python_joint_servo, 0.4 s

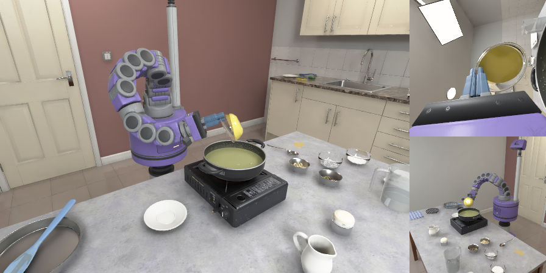R joints 7 17 35 26 56 27 110, 587 22 322, 54 76 36, 21 29 -93, 5. Torso joints 64. Base. Camera 1213 -454 583, -77 50 -40, 54 84 0
arm.servo_j([0.119, 0.300, 0.608, 0.460, 0.979, 0.475, 1.917])
arm.gripper.move(0.005)
torso.move(0.064)
base.move(0.000, 0.000, 0.000)

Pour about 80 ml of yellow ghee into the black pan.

arm.servo_j([0.140, 0.352, 0.538, 0.451, 1.111, 0.583, 1.809])
arm.gripper.move(0.000)
